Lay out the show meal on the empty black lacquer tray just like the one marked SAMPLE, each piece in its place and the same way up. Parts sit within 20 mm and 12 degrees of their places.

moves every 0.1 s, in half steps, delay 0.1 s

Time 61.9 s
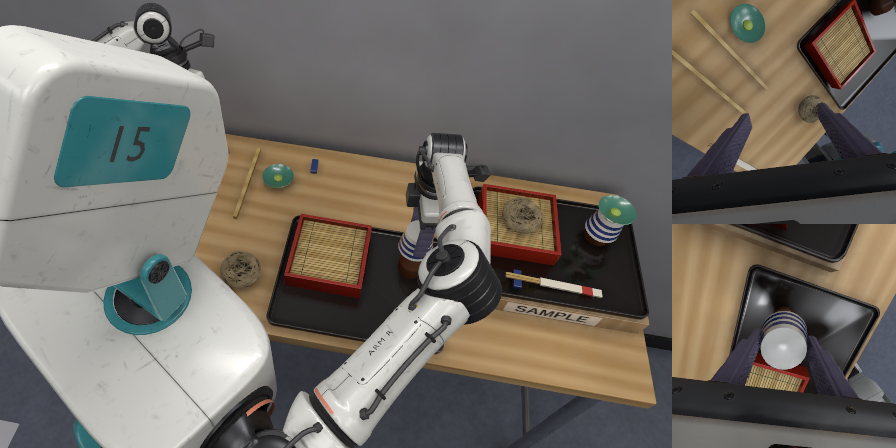C555 R552734400500600500500500400064e544648328 L441711440528593474567462437095e362677424

R500534500
R500544500
R500544500e510534500
R500538500
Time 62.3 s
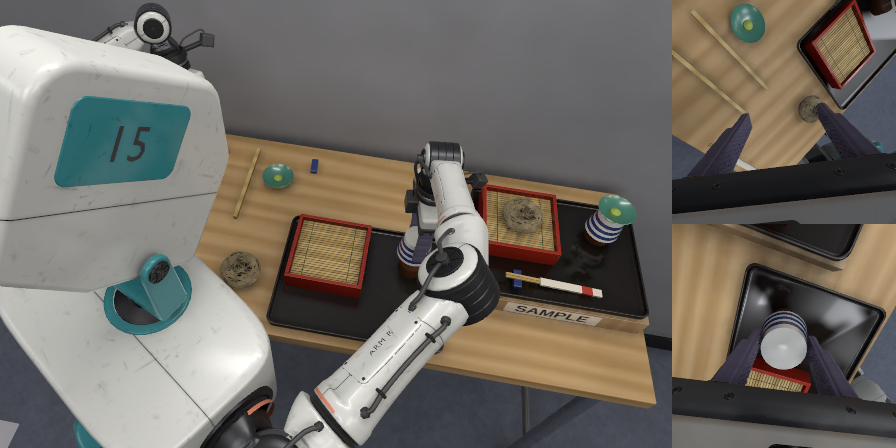C555 R552741400500600500500500400064e545653329 L441711440528593474567462437095e362677424

R502530500
R500524500
R500518500500500500522
R500510500
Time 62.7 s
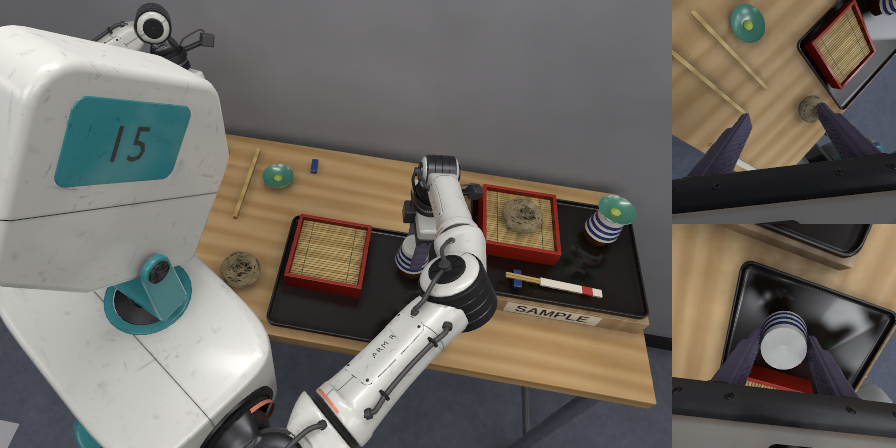C555 R552747400500600500500500400064e545656329 L441711440528593474567462437095e362677424

hold
hold
hold
hold
